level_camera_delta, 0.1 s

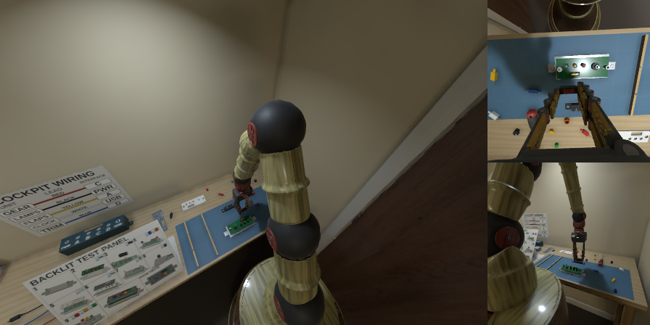R -3 821 463, 0 100 0, -87 0 -49, 39. Base. Camera 1772, 0 71 71, 100 0 0

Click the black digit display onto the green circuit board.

R491517473499500501492 B500500500
